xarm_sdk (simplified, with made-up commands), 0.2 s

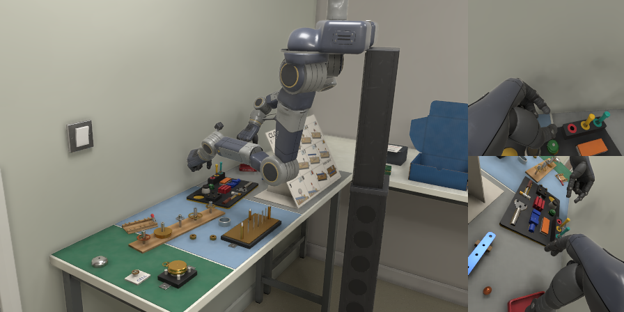R 424 -383 88, 0 0 -100, 33 94 0, 95, tips 15 -8 124, 24 102 125, 6 102 125, -10 40 66, -21 39 59. L 521 -111 109, -3 -66 -75, -100 5 -1, 9, tips 15 -30 124, 15 -64 125, 6 -43 74, -10 -40 66, -22 -39 60. Base. Camera -159 1393 666, 33 -90 -30, -94 -35 2
right.set_servo_cartesian([424.4, -382.8, 88.4, 179.8, 0.2, 160.8])
right.set_gripper_position(844)
right.move_thumb(14.6, -8.2, 124.2)
right.move_index(23.8, 102.0, 125.3)
right.move_middle(6.3, 102.2, 125.3)
right.move_ring(-10.0, 40.0, 65.9)
right.move_little(-21.2, 38.7, 59.4)
left.set_servo_cartesian([521.3, -111.4, 108.8, -179.6, -41.5, -93.0])
left.set_gripper_position(80)
left.move_thumb(14.8, -29.7, 124.1)
left.move_index(15.3, -64.2, 125.4)
left.move_middle(6.4, -43.2, 73.9)
left.move_ring(-9.7, -40.5, 65.7)
left.move_little(-21.6, -39.5, 59.8)
base.move(0.0, 0.0, 0.0)

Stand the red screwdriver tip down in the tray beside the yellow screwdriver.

right.set_servo_cartesian([424.9, -383.0, 88.1, 179.8, 0.1, 160.8])
right.move_thumb(14.7, -8.3, 124.4)
right.move_index(23.7, 101.7, 125.4)
right.move_middle(6.3, 101.5, 125.3)
right.move_ring(-10.0, 40.0, 66.0)
right.move_little(-20.9, 38.8, 59.4)
left.set_servo_cartesian([525.7, -73.8, 105.0, -179.6, -34.9, -86.5])
left.move_thumb(14.8, -30.5, 124.2)
left.move_index(15.1, -64.0, 125.4)
left.move_middle(6.5, -43.4, 73.4)
left.move_ring(-9.7, -40.5, 65.5)
left.move_little(-21.4, -39.5, 59.9)
base.move(0.0, 0.1, 0.0)
